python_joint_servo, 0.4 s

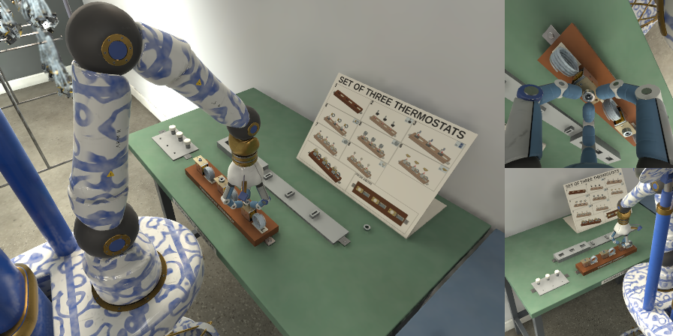R joints -10 10 2 131 0 39 -109, 379 66 917, 0 0 -100, -52 86 0, 23, tips 0 -19 133, 17 10 133, -17 9 133. Torso joints 512. Base. Camera 124 -490 1559, 34 68 -65, 89 -46 -2
arm.servo_j([-0.168, 0.175, 0.038, 2.289, -0.008, 0.677, -1.901])
arm.gripper.move(0.023)
arm.move_thumb(0.000, -0.019, 0.133)
arm.move_index(0.017, 0.010, 0.133)
arm.move_middle(-0.017, 0.009, 0.133)
torso.move(0.512)
base.move(0.000, 0.000, 0.000)

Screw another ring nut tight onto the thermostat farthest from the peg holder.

arm.servo_j([-0.053, 0.179, 0.158, 2.293, -0.037, 0.668, -2.674])
arm.move_thumb(0.000, -0.019, 0.132)
